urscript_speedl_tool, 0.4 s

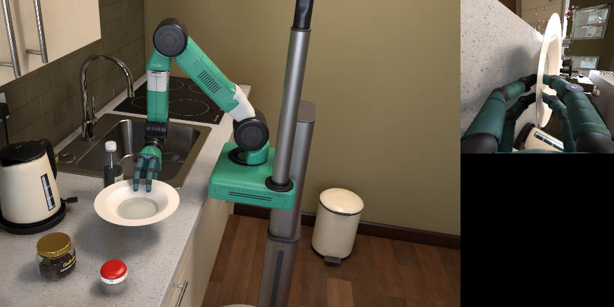R -212 687 1049, -4 38 -93, -2 -93 -38, 0, tips 19 -5 145, 18 9 147, -18 9 148, -18 -6 146. Camera 953, 3 47 88, 100 -7 0

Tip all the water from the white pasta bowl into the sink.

speedl(in_tool([0.039, 0.009, -0.064, -0.01, 0.18, -0.06]), a=5)
rq_move(255)
set_thumb([0.000, 0.000, 0.000])
set_index([0.000, 0.000, 0.000])
set_middle([0.000, 0.000, 0.000])
set_ring([0.000, 0.000, 0.000])
